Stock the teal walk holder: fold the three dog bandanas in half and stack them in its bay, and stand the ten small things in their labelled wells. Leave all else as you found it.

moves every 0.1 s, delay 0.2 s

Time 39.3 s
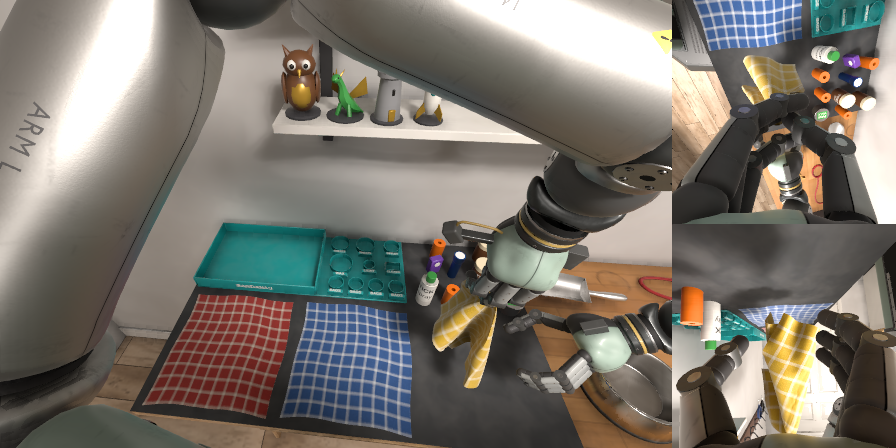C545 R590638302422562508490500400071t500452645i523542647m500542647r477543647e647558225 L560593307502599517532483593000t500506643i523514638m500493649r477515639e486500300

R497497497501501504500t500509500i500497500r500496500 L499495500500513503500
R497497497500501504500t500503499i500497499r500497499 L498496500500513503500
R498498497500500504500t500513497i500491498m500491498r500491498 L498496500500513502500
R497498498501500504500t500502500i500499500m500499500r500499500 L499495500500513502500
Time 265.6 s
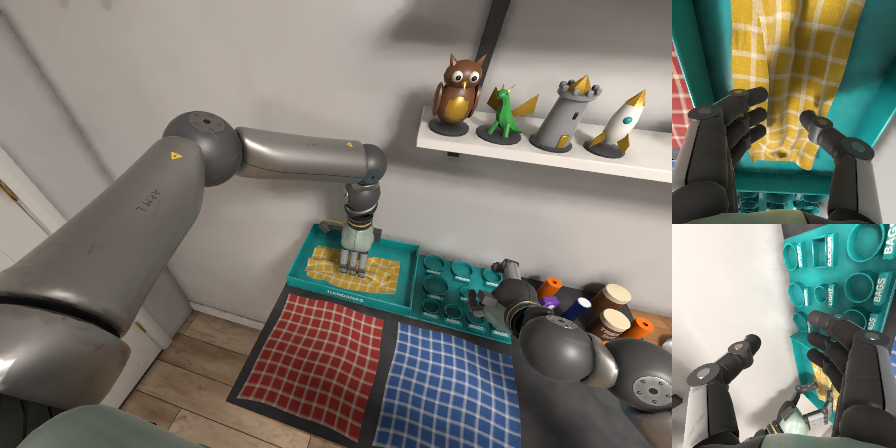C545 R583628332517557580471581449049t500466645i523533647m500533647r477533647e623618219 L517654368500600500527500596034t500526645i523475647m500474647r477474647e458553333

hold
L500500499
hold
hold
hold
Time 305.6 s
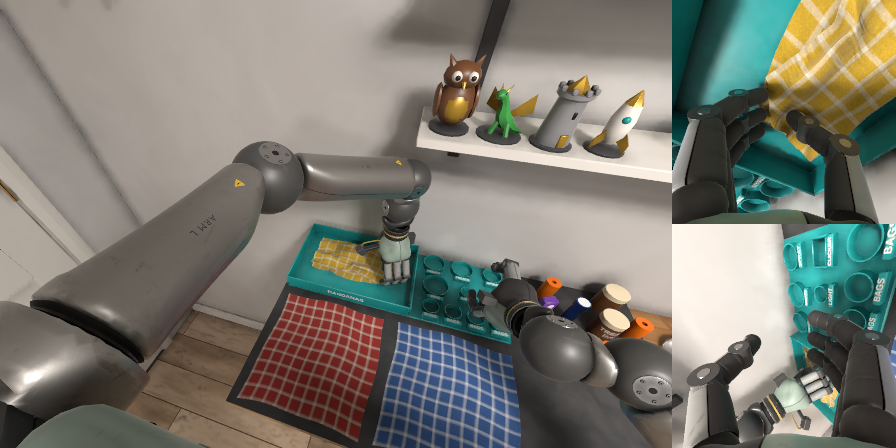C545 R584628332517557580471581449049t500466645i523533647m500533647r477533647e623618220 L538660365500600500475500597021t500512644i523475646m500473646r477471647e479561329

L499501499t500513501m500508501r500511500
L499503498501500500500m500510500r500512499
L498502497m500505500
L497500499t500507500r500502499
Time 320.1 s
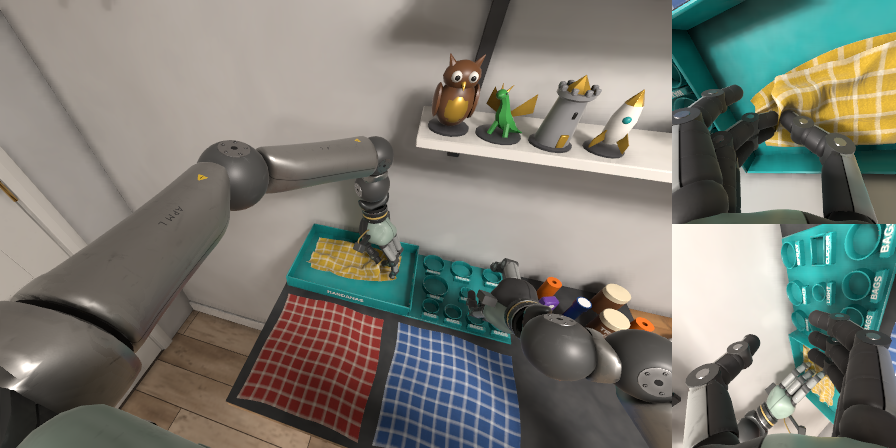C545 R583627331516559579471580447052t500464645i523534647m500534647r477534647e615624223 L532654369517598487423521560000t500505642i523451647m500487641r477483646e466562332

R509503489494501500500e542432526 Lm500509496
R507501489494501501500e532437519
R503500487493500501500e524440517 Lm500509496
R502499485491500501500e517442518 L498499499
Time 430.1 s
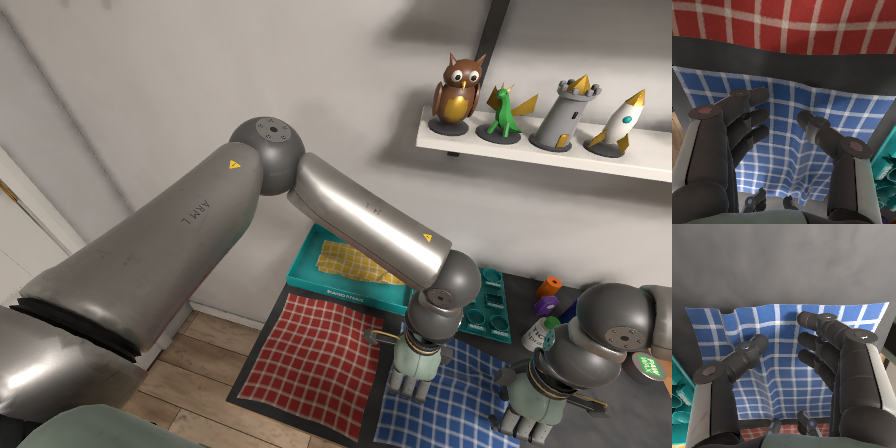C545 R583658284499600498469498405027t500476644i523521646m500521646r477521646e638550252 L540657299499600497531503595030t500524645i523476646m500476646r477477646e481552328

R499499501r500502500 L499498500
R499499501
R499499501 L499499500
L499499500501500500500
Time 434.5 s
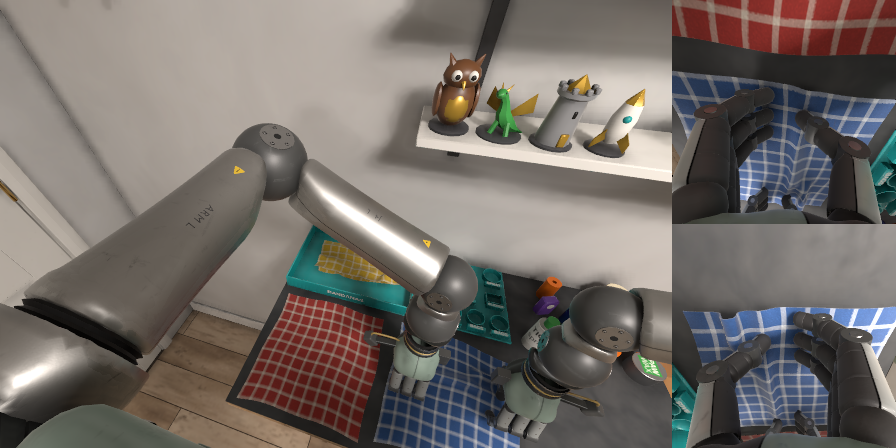C545 R584661286500600499469499405023t500477645i523518646m500518646r477518646e637552253 L540661301500600499530501595019t500519644i523481646m500482646r477483646e481554328

Ri500494499m500494499r500494498 Lt500493498i500506499m500505499r500505499
Rt500507498i500495499m500496499r500496499 Lt500499501i500504500m500502500r500502500
Rt500500501i500498500m500498500 Lt500503502i500502500m500500501r500500501
Rt500497503i500500501m500500501r500500501 Lt500504503i500500501
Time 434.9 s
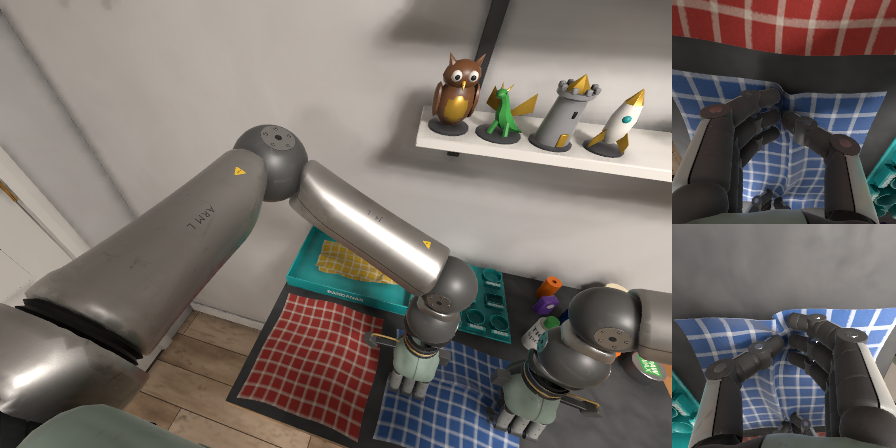C545 R584662285499600498469498405003t500491640i523512645m500512644r477510644e637552253 L540661300500600498530502595000t500507640i523487645m500489644r477489644e481555328

Rt500495503 Lt500505502m500499501r500499501
Rt500495503i500501501m500501501r500502502 Lt500504502
Rt500496502i500501501m500501501 Lm500499501r500499501
Rt500497502 Lt500503502i500499501r500498501
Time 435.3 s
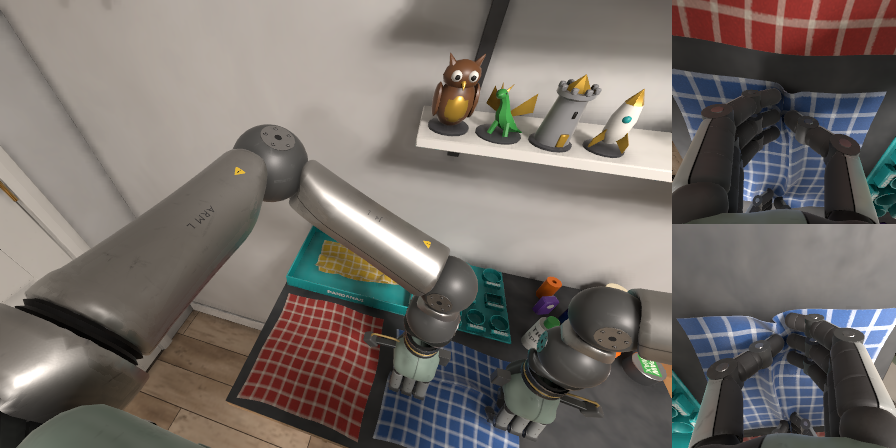C545 R584662285499600498469498405003t500490642i523510645m500511645r477509645e637552253 L540661300500600498530502595004t500510642i523488645m500489645r477489645e481555328

Rt500497502 Lm500498501
R499500500i500501501 Lt500503501
R499501500 Lm500499501
hold
Lt500502501
L499502500
hold
Rt500497501
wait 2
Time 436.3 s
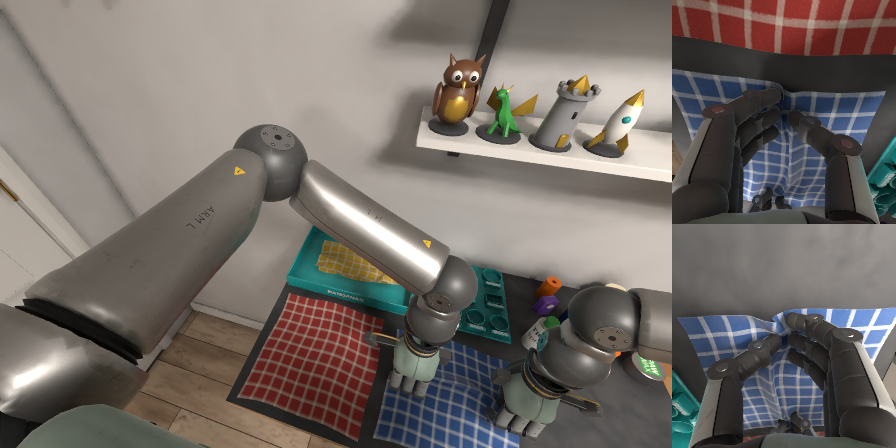C545 R584661285500600498469498405005t500488643i523511646m500512646r477510646e637552253 L540661301500600498531502595006t500512644i523487646m500488646r477488646e482555328

Rt500502500i500498500m500498500r500497500 L499501499t500497499i500502500m500501500r500502500
Rt500507497i500496498m500495498r500495498 L500501499t500492497i500505499m500504499r500505499
R499500500t500512494i500493497m500492497r500492497 Lt500487495i500507498m500507498r500507498
Rt500511495i500493498 Lt500488495i500507498
Rm500495499r500495499 L500500500i500506498m500506498r500505498
R499500499 Lt500491496m500507498
R499501499i500498500m500494498 Lm500508498r500503499
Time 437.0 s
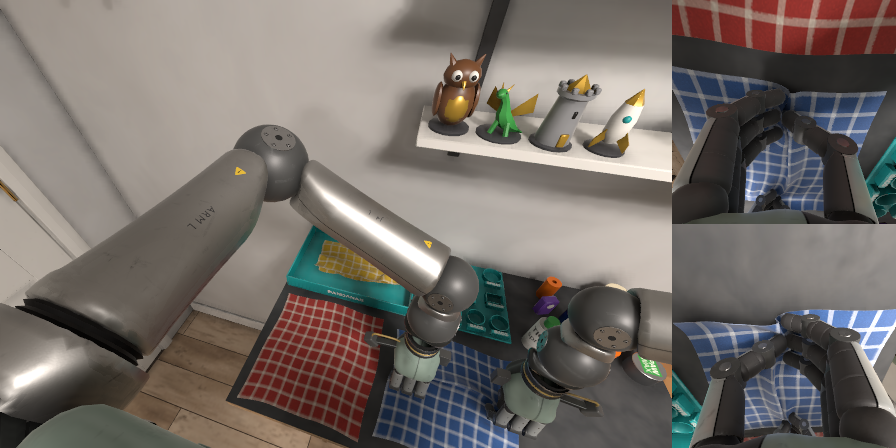C545 R584662285499600498469498405000t500495640i523505644m500508645r477503644e637552253 L540661300499600498531502595000t500507642i523493645m500489646r477494645e482555328

Rt500506498m500493498r500498500 Li500502500
Lt500491496
Ri500499499
Rt500507497i500498500m500492498r500499500 Lm500509497r500501500
Li500501499
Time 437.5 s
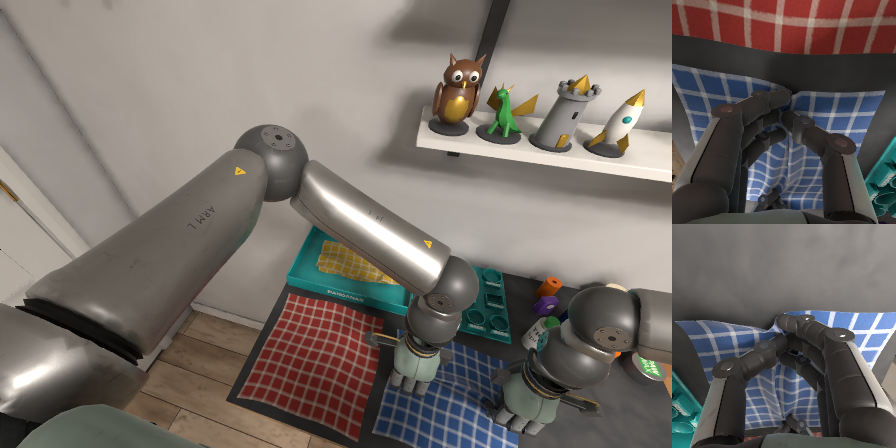C545 R584662285499600498469498405000t500496641i523502644m500508645r477500644e637552253 L540661301500600498531502595000t500506642i523496644m500489646r477497643e482555328

Ri500499500 Lt500490495r500502500
R499501499t500507497i500499500r500499500 Lm500510497
R499500499 L500499499i500501500
R499498499t500508497 L500497499
R499496499m500491497r500499499 L500496499
R498493499t500508496i500499499 L500493499
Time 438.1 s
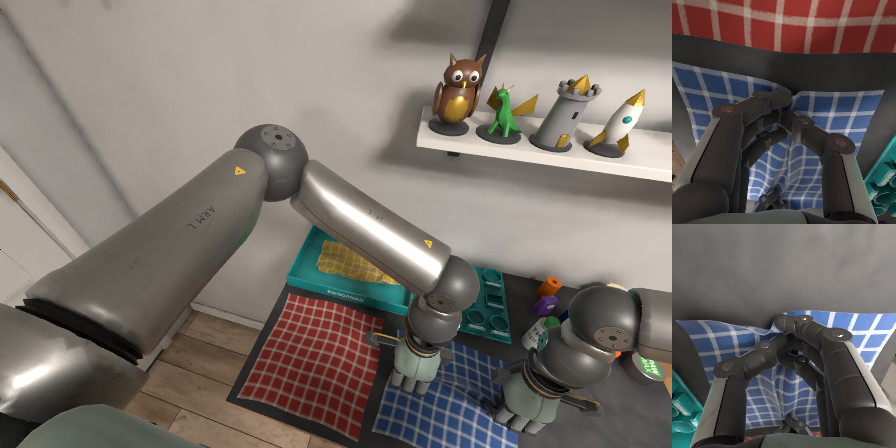C545 R584661285499600498469498405000t500496641i523500644m500508646r477499644e637552253 L541661300500600498531502595000t500505642i523498643m500489646r477498644e482554327

R498491499i500498499m500489496r500498499 L500492498
R498491499r500499500 L499492498i500501500
R499492499i500499500 L500492499
L500494500
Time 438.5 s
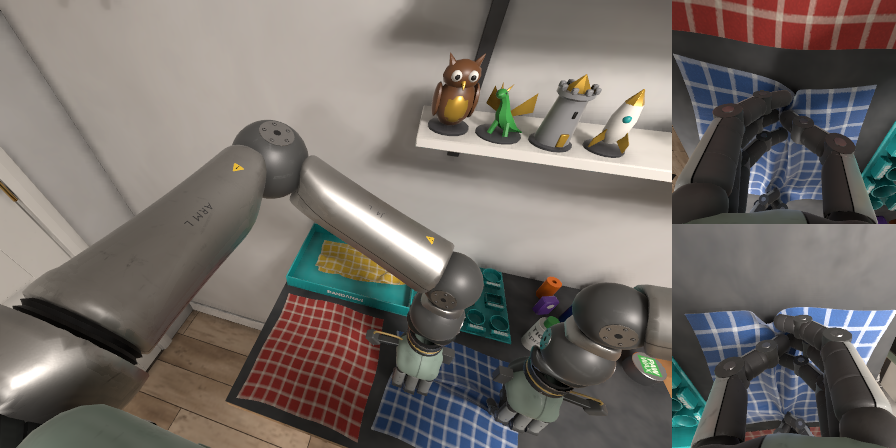C545 R584659285499600498469498405000t500497641i523499643m500509647r477498643e637551252 L541658300500600498531502595000t500505642i523498643m500488647r477499643e482553327

R499498500t500508496
Lr500501500
Rm500489496
R499499499t500500499i500506502m500496498r500507502
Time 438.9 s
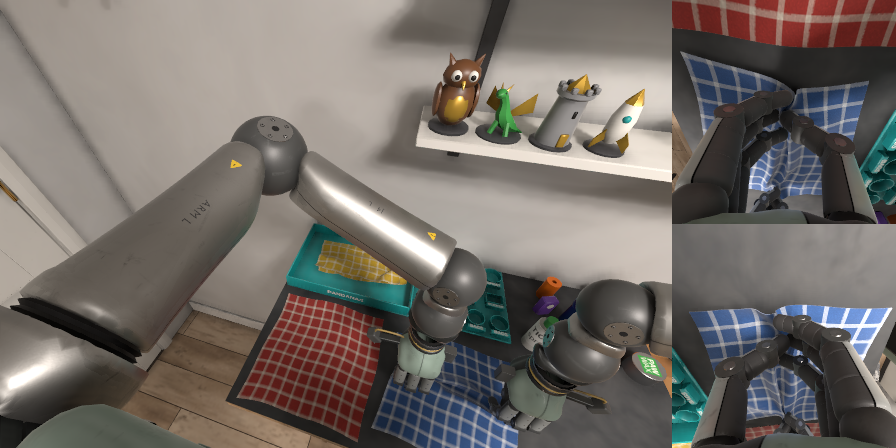C545 R584657285499600498469498405000t500497641i523499643m500509647r477497643e637550252 L541656300500600498531502595000t500505642i523499643m500488647r477499643e481552327

Rt500483503i500520504m500510500r500521504 L499499499m500511497
Rt500474503i500527503m500521500r500530503
Rt500472503r500523502
Ri500518500m500515500r500518500 Lt500490495
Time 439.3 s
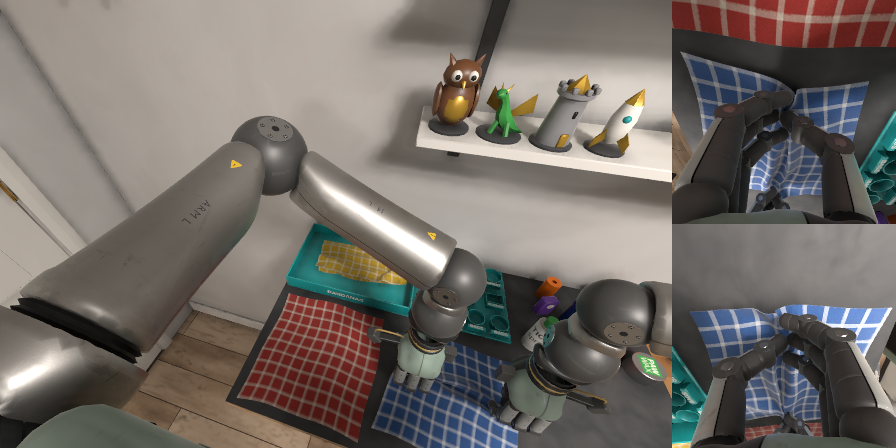C545 R584657285499600498469498405004t500491643i523509646m500513647r477508646e638550252 L541656300500600498531502595000t500505642i523499643m500488647r477500643e482552327

Ri500510500
Rt500495500 Lm500511496
Li500501500
hold
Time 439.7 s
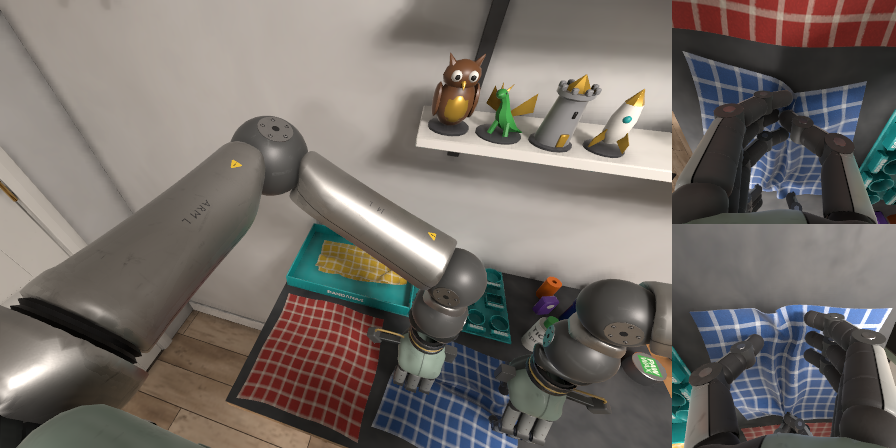C545 R584657285499600498469498405045t500468645i523530646m500531647r477530646e638550252 L541656300500600498531502595000t500504642i523499643m500489647r477500643e482552327

Lr500501500
R498498499 Lm500512496
R498497499
R499497500
R499497500 Lt500490495
R498497500
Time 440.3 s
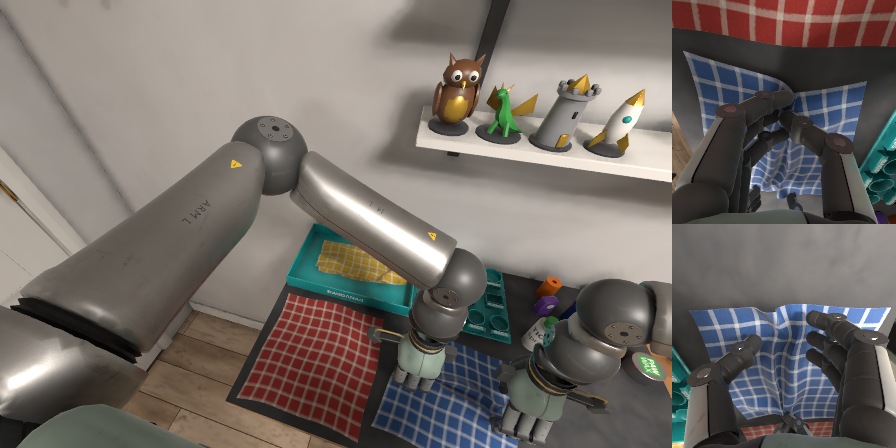C545 R583657285499600498469498405046t500467645i523531646m500531647r477531646e637550252 L541656300500600498531502595000t500504642i523499643m500489647r477500644e482552327

R498497499
R498496499
Li500501500
R499497500
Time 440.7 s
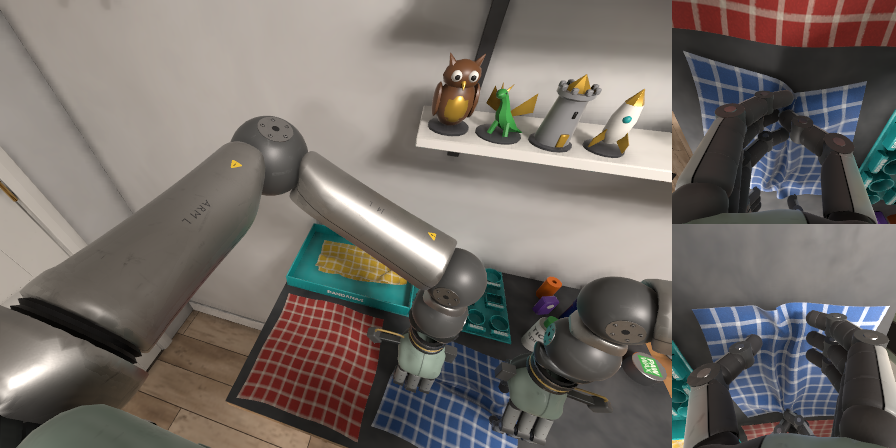C545 R583656285499600498469498405046t500467645i523531646m500531647r477531646e637549252 L541656300500600498531502595000t500504642i523499643m500489647r477500644e482552327

R499497500
R498496500
hold
hold
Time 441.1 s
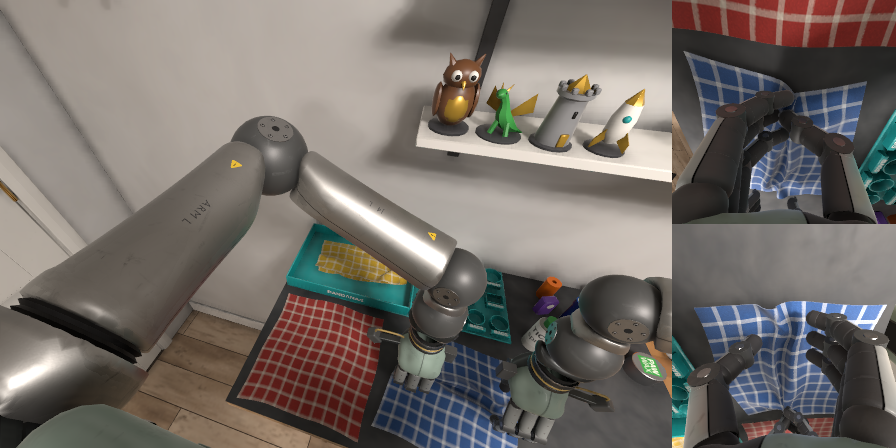C545 R583655285499600498469498405046t500467645i523531646m500531647r477531646e638548252 L541656300500600498531502595000t500504642i523500643m500489647r477500644e482552327

R499498499
hold
hold
hold
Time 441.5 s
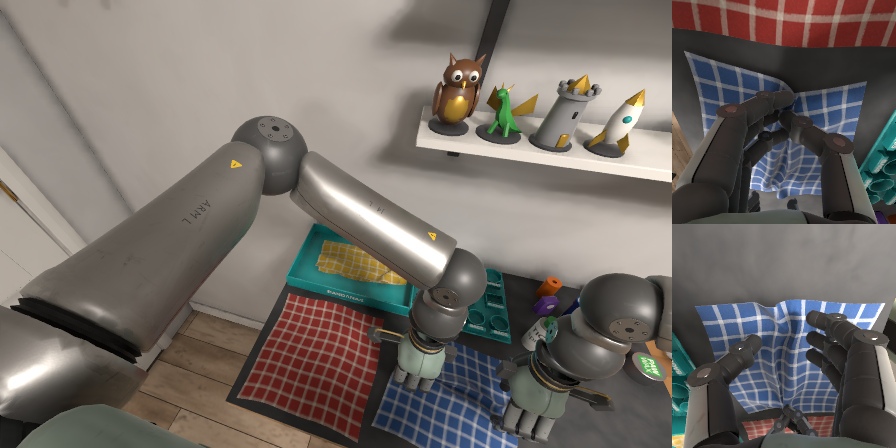C545 R583654285499600498469498405046t500467645i523531646m500531647r477531646e637548252 L541656300500600498531502595000t500504642i523500643m500489647r477500644e482552327

L499498499
L499497499
L499495499
L499494500
L499492500
L499491499
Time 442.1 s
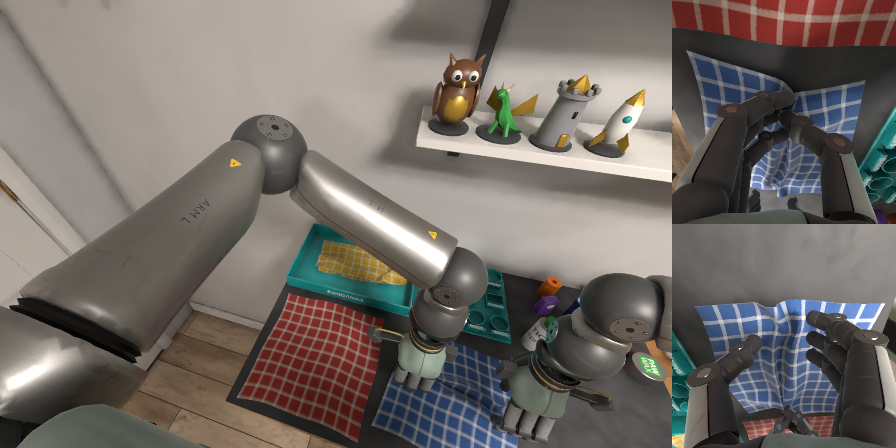C545 R583654285499600498469498405046t500467645i523531646m500531647r477531646e638548251 L541655300500600498531502595000t500504642i523500643m500489647r477500644e482551327

L499491499
L499491499
L499491499
L499491499
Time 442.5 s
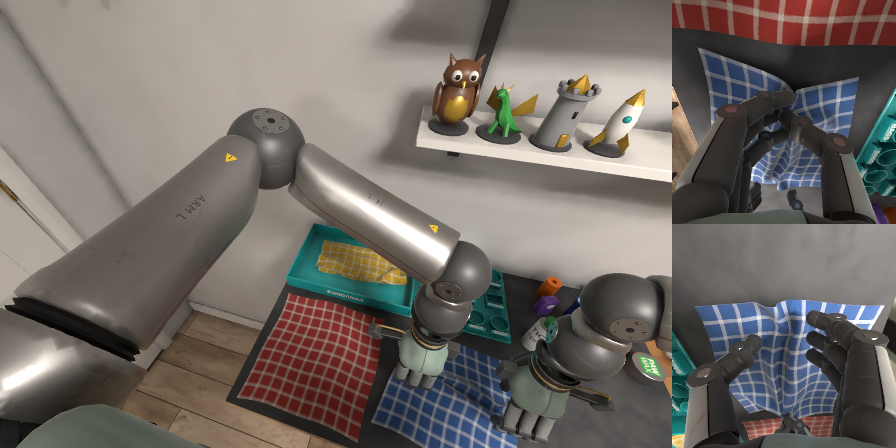C545 R583654285499600498469498405046t500467645i523531646m500531647r477531646e638548251 L541652300500600498530502595000t500504642i523500643m500489647r477500644e481549327

L499491499
L499491499
L499492499
L499493499
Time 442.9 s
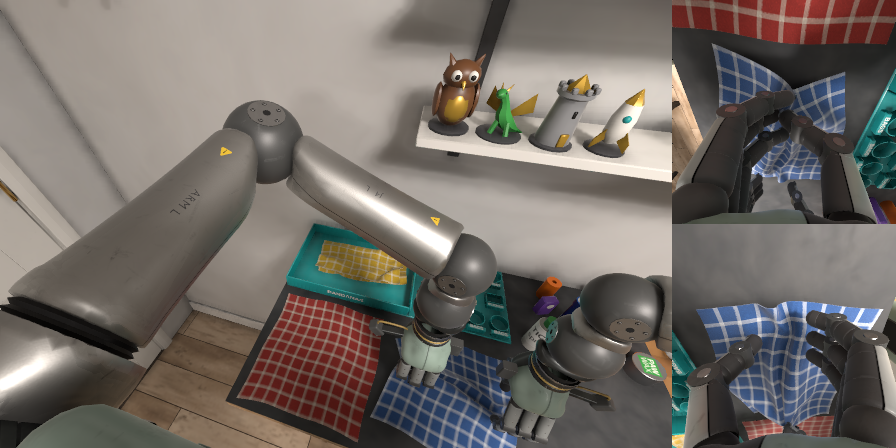C545 R583654285499600498469498405046t500467645i523531646m500531647r477531646e638548251 L542649300500600498531502595000t500504642i523500643m500489647r477500644e480547327

L499495499
L499497499
L499498499
hold
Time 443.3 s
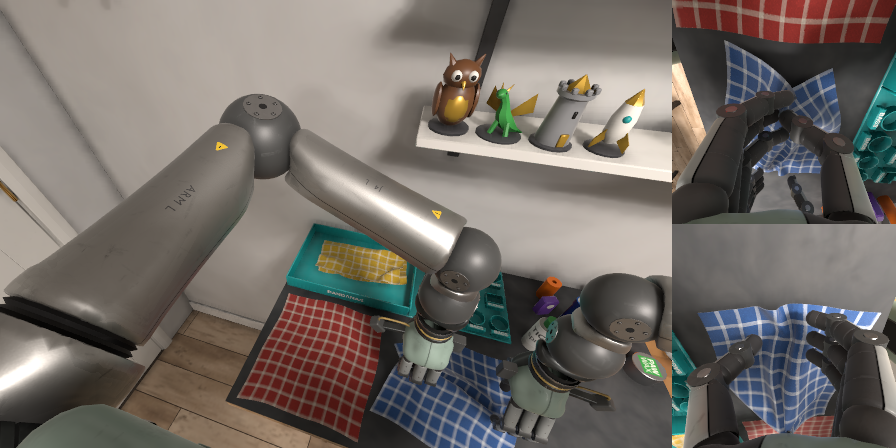C545 R583654285499600498469498405046t500467645i523531646m500531647r477531646e638548251 L542645300500600498531502595000t500504642i523500643m500489647r477500644e480545327

hold
R496499500500501500500t500502500i500499500m500498500r500499500
R493499500499502500500t500501500i500499500m500499500r500500501
R490499501499503500500t500506499i500498500m500497499r500498500
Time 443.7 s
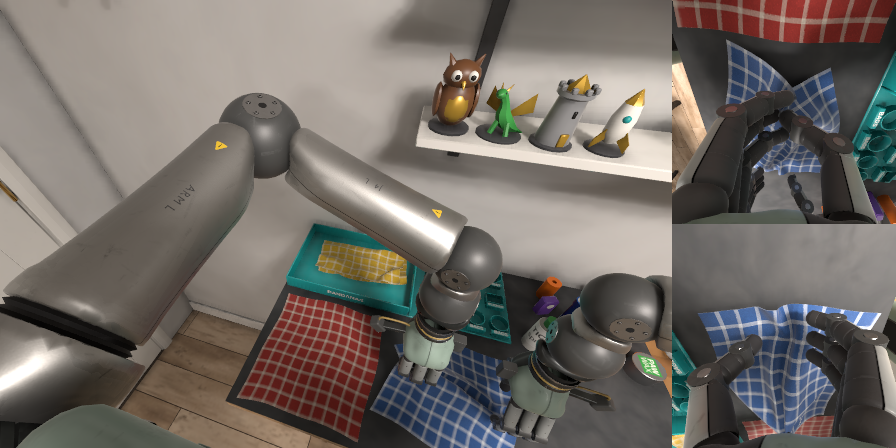C545 R583654285499600498469498405046t500467645i523531646m500531647r477531646e638548251 L542645300500600498531502595000t500504642i523500643m500489647r477500644e480545327

R487500501500504500500t500501500i500499500m500498500r500499500
R486500501500505500500t500502500
R487500500500506500500t500507498i500496499m500496499r500496499
R490500500500506499500t500501500i500499500m500499500r500499500
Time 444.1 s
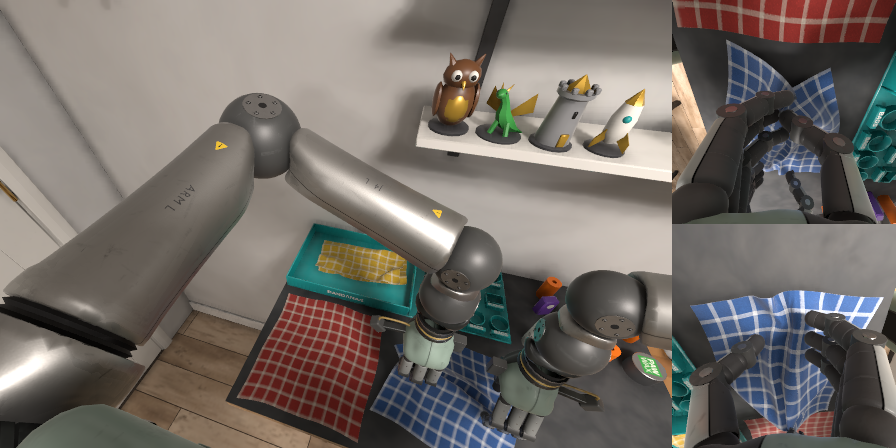C545 R579654286499600497464497407041t500470645i523530646m500529647r477530647e636548255 L542645300500600498531502595000t500504642i523500643m500489647r477500644e480545327

R493501500500505500500t500503500i500499500m500498500r500499500
R496504500500503500500t500497501m500501501r500500501
R498507500
R499509500m500501500r500499500
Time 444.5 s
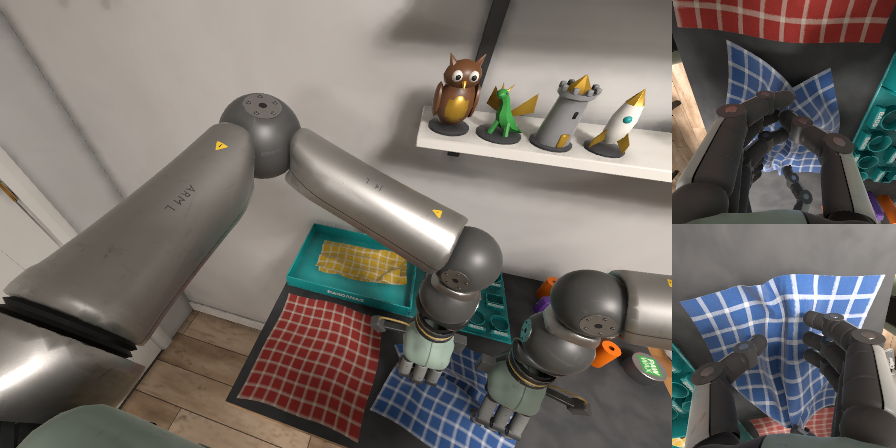C545 R575655286499600497457497410037t500473644i523528646m500527647r477529646e634549259 L542645300500600498531502595000t500504642i523500643m500489647r477500644e480545327

R499509499
R498507499
R498505499
R499503499
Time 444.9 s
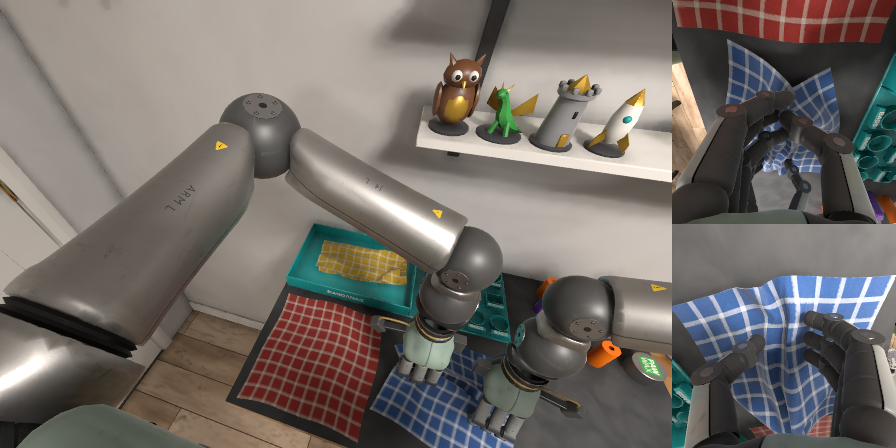C545 R575659286499600497457497410039t500471645i523528646m500528647r477528647e633552260 L542645300500600498531502595000t500504642i523500643m500489647r477500644e480545327

hold
R499499500
hold
hold
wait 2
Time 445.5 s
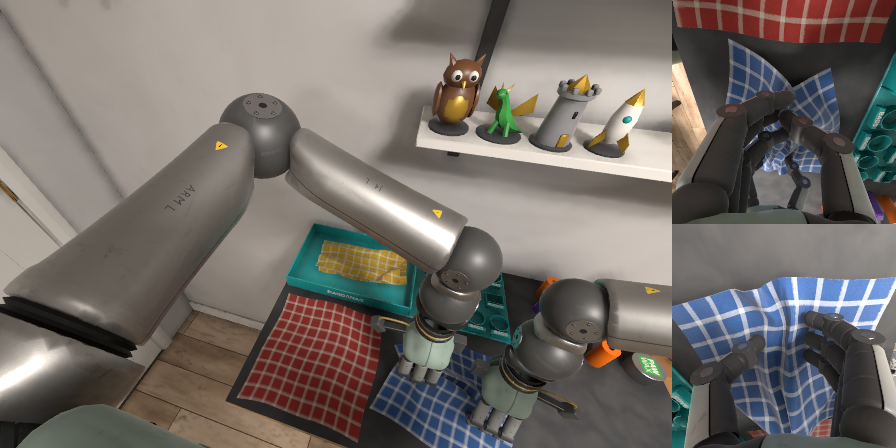C545 R575660287499600497457497410040t500471645i523528646m500528647r477528646e633553260 L542645300500600498531502595000t500504642i523500643m500489647r477500644e480545327

R499501499
R499502499
R499502499
R499501499
R499502499
hold
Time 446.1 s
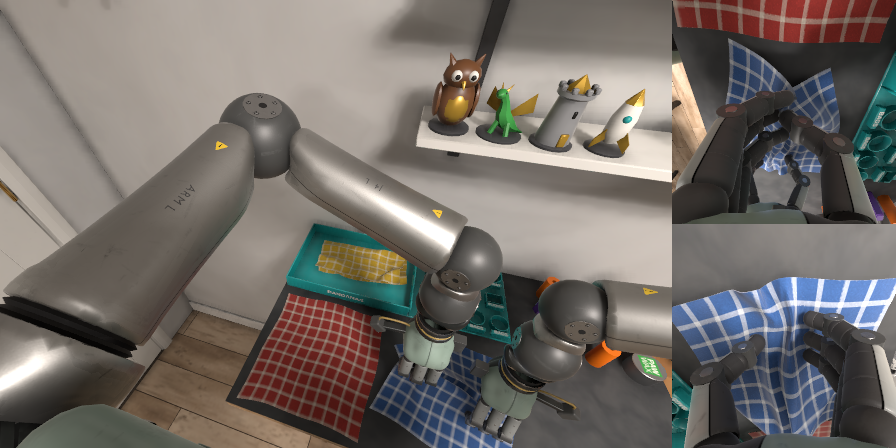C545 R575661287499600497457497410040t500471645i523528646m500528647r477528646e633553260 L542645300500600498531502595000t500504642i523500643m500489647r477500644e480545327

hold
Rt500501500i500499500m500498500r500498500
Rt500504500i500496500m500495500r500495500
hold
Ri500496500m500496500r500496500
Rt500502500i500499500r500499500
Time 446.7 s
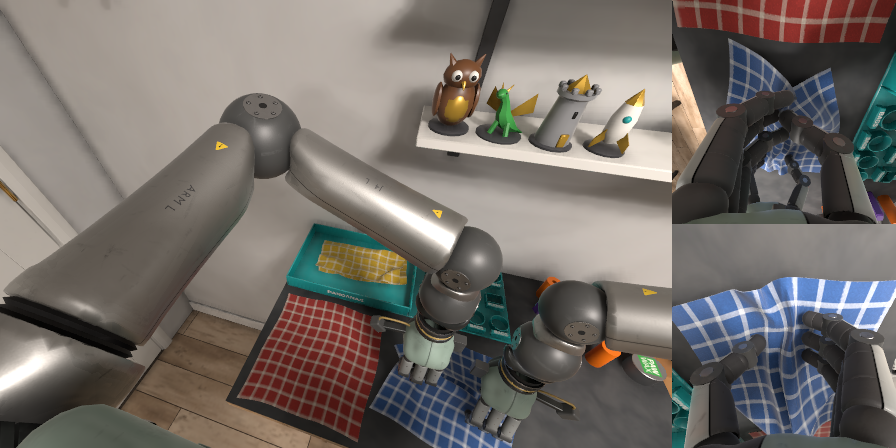C545 R575661287499600498456498410036t500472645i523526646m500526647r477525646e633554260 L542645300500600498531502595000t500504642i523500643m500489647r477500644e480545327

Rt500509498i500497499m500496499r500496499
Rt500515496i500494499m500493498r500493498
Rt500517495i500493499m500492498r500492498
R498501498t500514496i500493499m500493499r500493499
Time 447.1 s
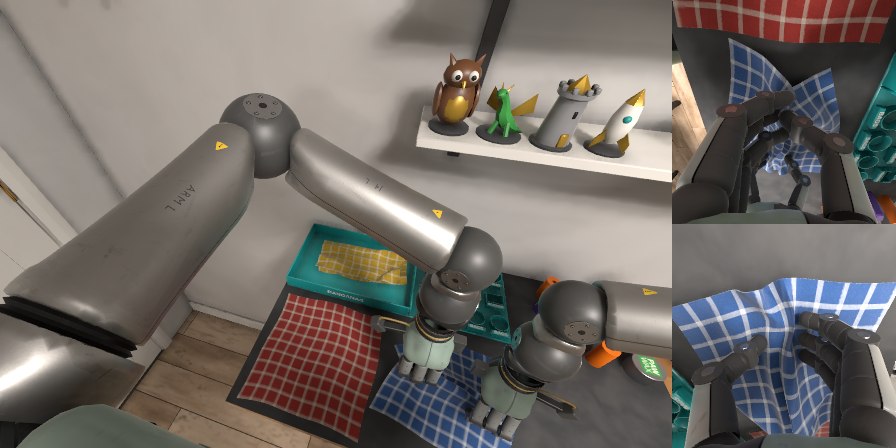C545 R575661287499600498456498410029t500474644i523523646m500522646r477522646e633554260 L542645300500600498531502595000t500504642i523500643m500489647r477500644e480545327

Rt500506498
R499501500t500500501i500497500
Rt500497503r500499501
Rt500496503i500500501m500500501r500501501
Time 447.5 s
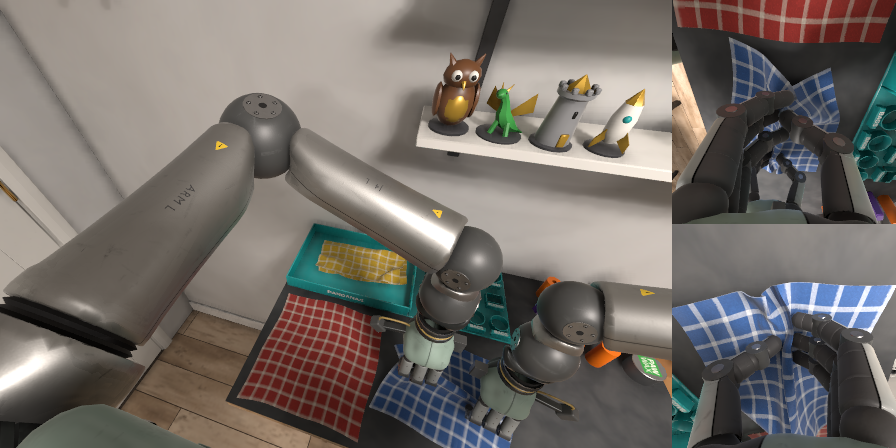C545 R575662287499600497457497410008t500489640i523516645m500514645r477515645e633554261 L542645300500600498531502595000t500504642i523500643m500489647r477500644e480545327

R499502499t500496502m500501501
hold
R499502500t500496502i500501501r500501501
R499501500
Rt500496502
Rt500496502m500501501 L499499500
hold
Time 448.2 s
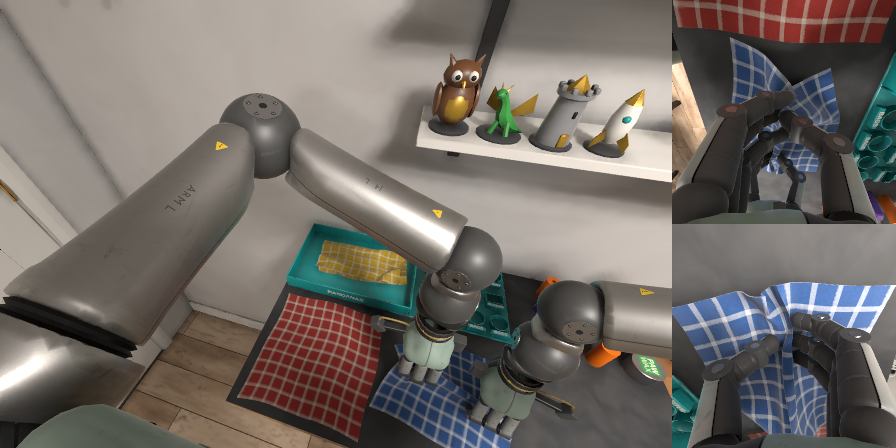C545 R575662287499600497457497410011t500486643i523516646m500514645r477514645e633554261 L542645300500600498531502595000t500504642i523500643m500489647r477500644e480545327

hold
Rt500499500i500499500m500499500r500499500
R499502500499500500500
R499501500
hold
Rt500501500i500498500m500498500r500498500
Rt500502500
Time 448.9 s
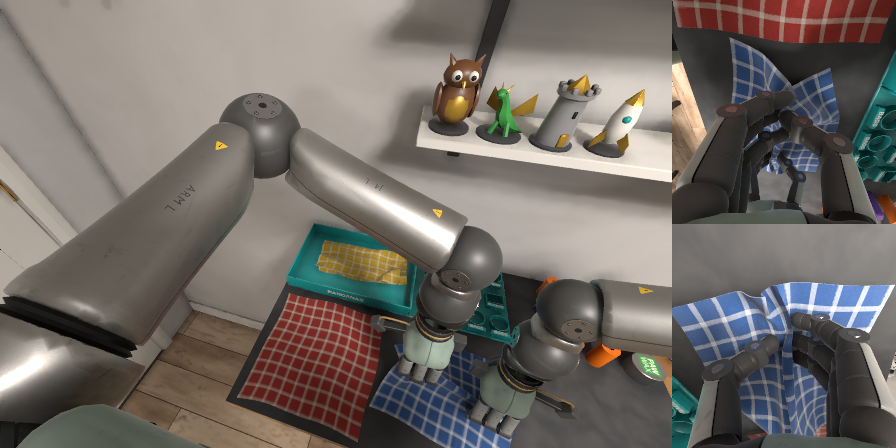C545 R575662287499600496457496410010t500486643i523516646m500514646r477514646e632554261 L542645300500600498531502595000t500504642i523500643m500489647r477500644e480545327

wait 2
Rt500499501m500499500r500499500
Rt500498501i500499500
hold
Rt500501500i500498500m500498500r500498500
Rt500506498i500495499m500495499r500495499
Rt500511496i500493498m500493498r500493498
R500500500i500493498m500493498r500493498
Rt500508497i500494498m500493498r500493498
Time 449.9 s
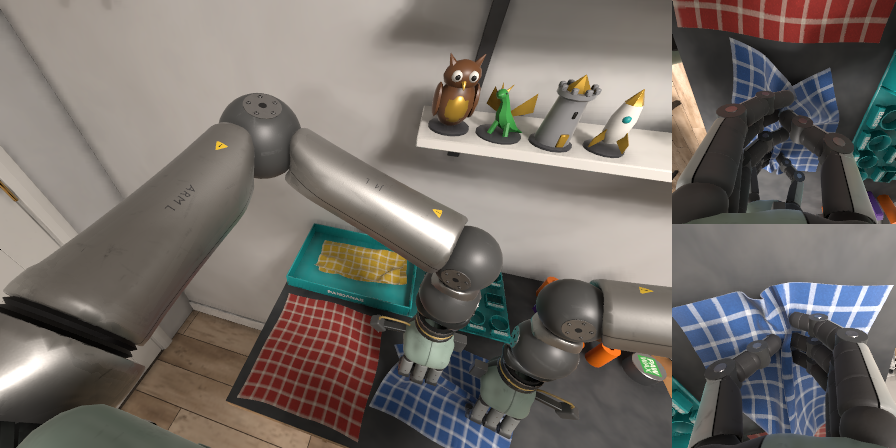C545 R575662287499600496457496410005t500489642i523513646m500512646r477513646e633554261 L542645300500600498531502595000t500504642i523500643m500489647r477500644e480545327

R499500499t500507497r500495499
Ri500497499m500492498
Rt500507497
R499501499i500497500
Rr500498500
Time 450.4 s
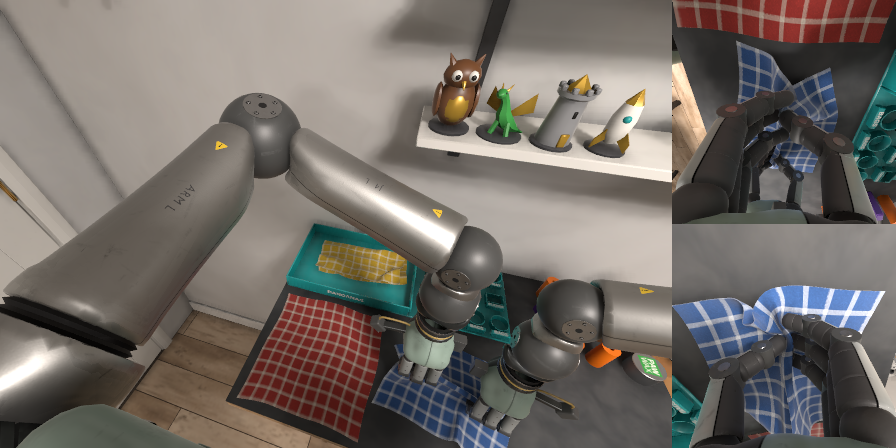C545 R575662287499600496457496410000t500493641i523507644m500511646r477505644e633554261 L542645300500600498531502595000t500504642i523500643m500489647r477500644e480545327

Rt500508497m500492498
Ri500498499r500498499
Ri500498499m500491498
R499501499t500509496i500497499r500497499
hold
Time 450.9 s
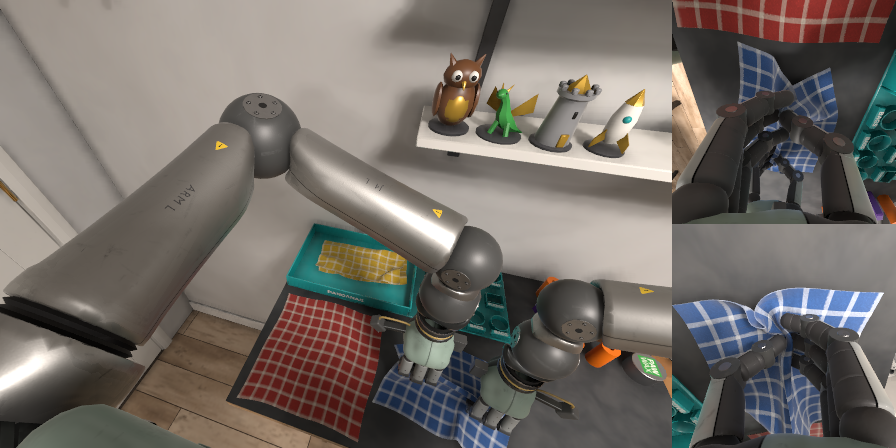C545 R575662287499600496457496410000t500493642i523506645m500511646r477504644e633554261 L542645300500600498531502595000t500504642i523500643m500489647r477500644e480545327

hold
Rm500490497
hold
R499500499
R499498499
R500495500501499500500
R500491500501498500500t500509496
R500488500500497500500
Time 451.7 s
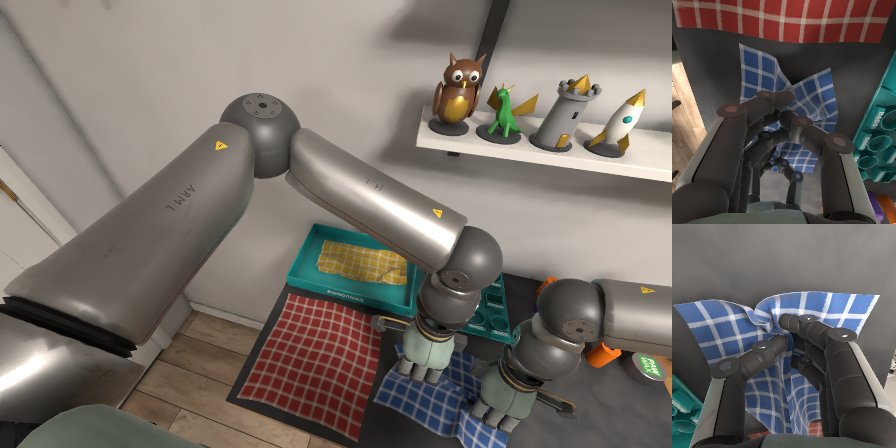C545 R575661287499600496457496410000t500494642i523504644m500511647r477503644e633554260 L542645300500600498531502595000t500504642i523500643m500489647r477500644e480545327

R500486501500497500500m500489496r500498499
R500485501501497500500t500509496i500498499
R500485500501497500500 L499499499
R500485500501497500500r500499500 L499498499500500501500
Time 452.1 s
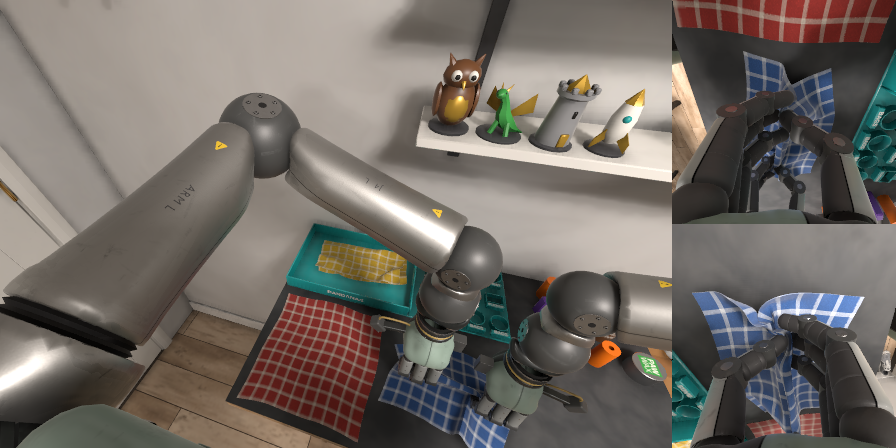C545 R576656287499600497461497408000t500495642i523504644m500511647r477502643e633551259 L542645300500600498531502595000t500504642i523500643m500489647r477500644e480545327

R500485501501497499500
R501485501501497499500m500488496r500499500 L499498499
R500485500 L498498500501500499500e501492498
R500485500501498500500 L498495500502500499500e501485497
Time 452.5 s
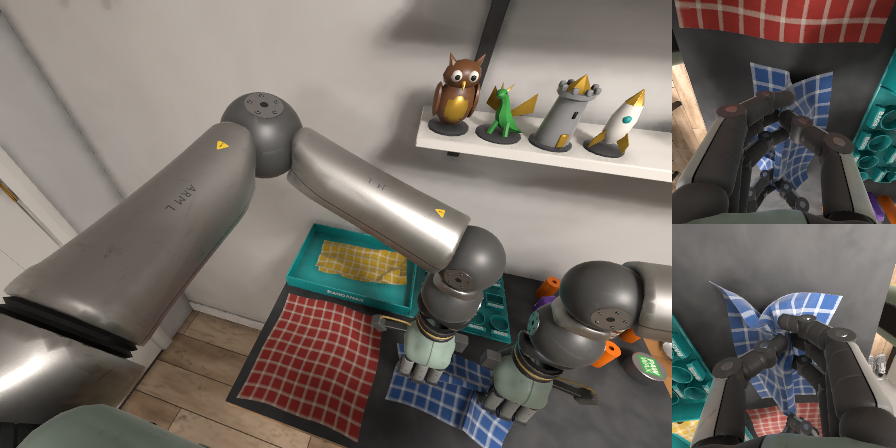C545 R576650288499600499465499406000t500495642i523503644m500511647r477501643e634547257 L542645300499600498531502595000t500504642i523500643m500489647r477500644e481545327

R500485500502498499500i500498500 L499491499502500499500e502485496
R500485500503499499500 L499487499503500499500e500486497
R500485500503499499500 L499485499503500499500e500488497
R500485500503498499500r500498500 L498485499503500499500e498488498
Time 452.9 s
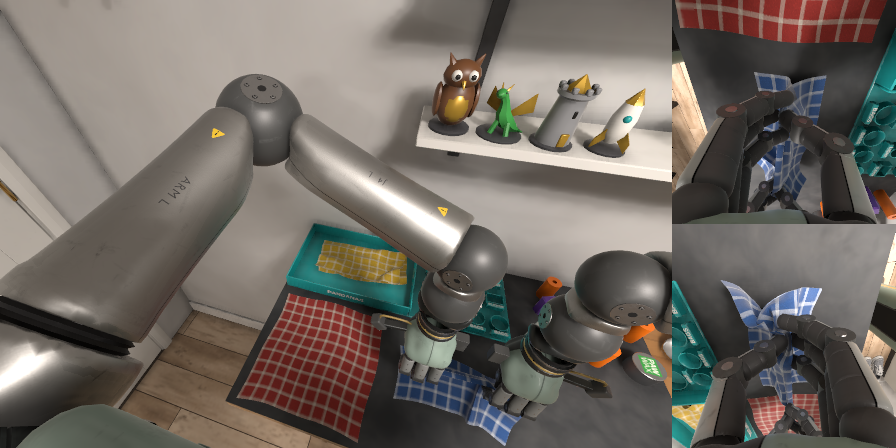C545 R577643288500600501468501405000t500495642i523503644m500511647r477501644e635544255 L542642300500600501530499595000t500504642i523500643m500489647r477500644e481540326

R500485501503499499500t500509496 L498485500503500499500
R499485501503499499500m500487495 L498485500503500499500
R499485500503500498500t500510495 L499486500503500499500
R499486500503500498500e498486497 L499486501503500499500e499487496
